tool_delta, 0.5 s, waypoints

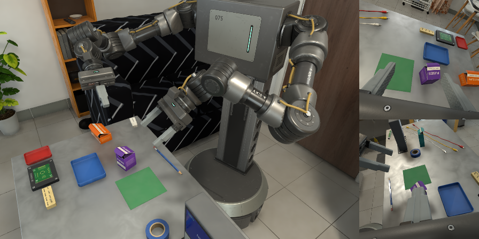R -242 417 684, 38 55 -75, -88 -4 -48, 0. L -85 458 581, -74 59 -32, -49 -14 86, 82. Base. Camera 624, 0 58 82, 100 0 0

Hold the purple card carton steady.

R502551635532488482500 L449576572537495491500 B500500500
